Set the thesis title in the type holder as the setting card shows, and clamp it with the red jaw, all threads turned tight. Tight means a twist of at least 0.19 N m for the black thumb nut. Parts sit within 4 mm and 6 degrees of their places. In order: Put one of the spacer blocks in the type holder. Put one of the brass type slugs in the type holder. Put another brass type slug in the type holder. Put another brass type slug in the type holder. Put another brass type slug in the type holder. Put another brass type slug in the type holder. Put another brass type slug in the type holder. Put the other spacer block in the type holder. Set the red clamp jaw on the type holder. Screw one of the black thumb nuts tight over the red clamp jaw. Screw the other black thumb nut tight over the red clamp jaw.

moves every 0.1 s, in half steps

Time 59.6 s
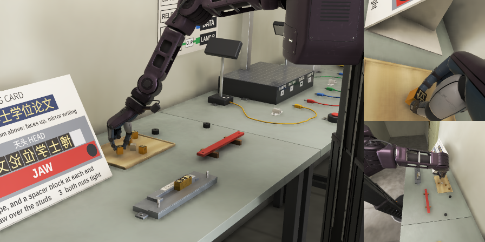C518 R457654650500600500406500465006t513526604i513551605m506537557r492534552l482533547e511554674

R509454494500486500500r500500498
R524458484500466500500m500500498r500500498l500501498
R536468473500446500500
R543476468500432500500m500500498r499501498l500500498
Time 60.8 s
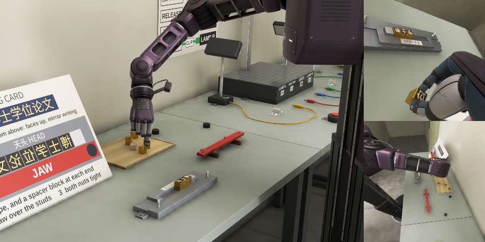C518 R478641628499600501511501401007t513526604i513551605m506538553r491535548l482535543e517558680

R551496418500422498500
R553496409500422498500
R554500395500426498500
R556506385500434500500e456512403
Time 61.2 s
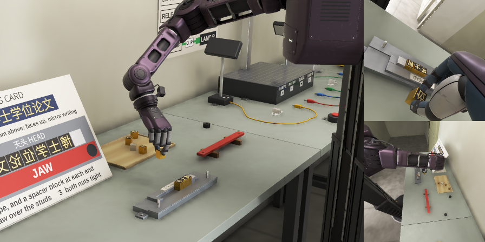C518 R490641607500600500566500424007t513526604i513551605m506538553r491535548l482535543e509560666

R551510388500446500500
R544514401500462500500
R533518425500480500500
R522520449500490500500
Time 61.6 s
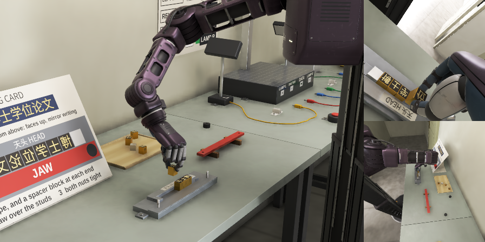C518 R497644590500600500581500442007t513526604i513551605m506538553r491535548l482535543e503564649

R514520470
R507516483
R505510493
hold
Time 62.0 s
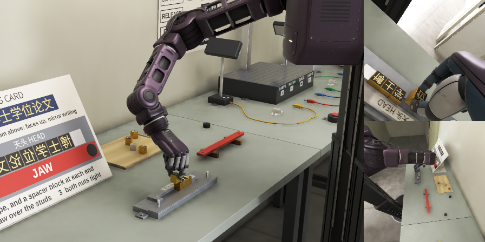C518 R499648586500600500582500443007t513526604i513551605m506538553r491535548l482535543e504567644

hold
hold
hold
R500504498
R500510500500502500500
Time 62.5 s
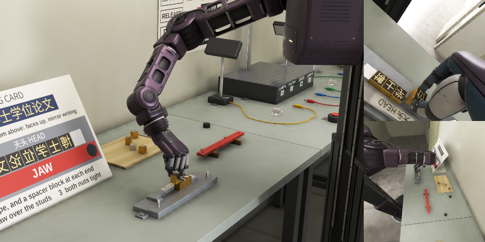C518 R499648586500600500582500443007t513526604i513551605m506538553r491535548l482535543e504567644

R500514500
R500518498e504506493
R502518498
R502516498
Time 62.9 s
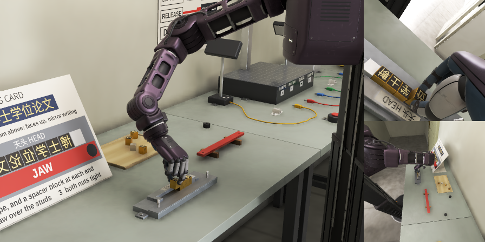C518 R499652586500600500582500442007t513526604i513551605m506538553r491535548l482535543e504569643

R502510500
R500504502
R500504502
R502506502
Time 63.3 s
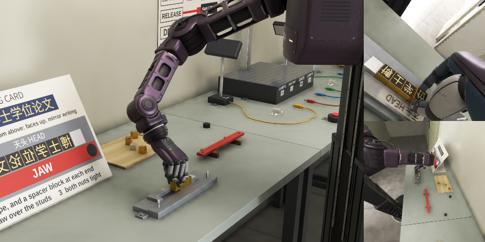C518 R499653586500600500582500442006t513526604i513552605m506538553r491535548l482535543e505570642

R502506500
R500506500t500508498i501491498r500501499
R500504498t500503499i500497499r500501500
Rt500499500i500501500r500499500
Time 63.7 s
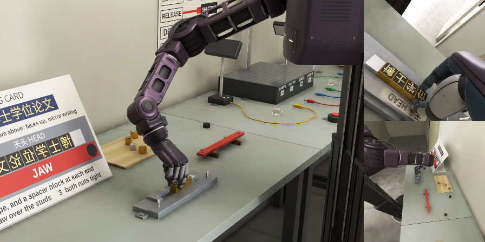C518 R499655587500600500582500442007t512526604i513553606m506538553r492536547l482535543e505571642

Rt500496500i500503500r500499500
Rt500495500i500504500
Rt500494500i500505499m500498503r500500503l500499501
Rt500497500m500500505r500499503l500498504
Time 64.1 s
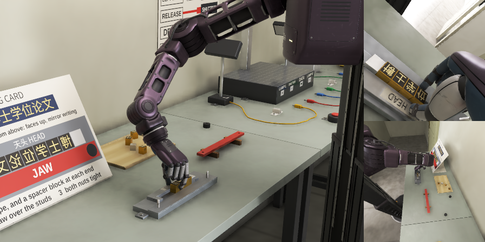C518 R499655587500600500582500442014t512521604i513558605m506537554r492535549l482534544e505571642

Ri500502500m500500505r500499506l500499504
Rm499500505
Rm499499504
Rm500499503r500500502l500500501
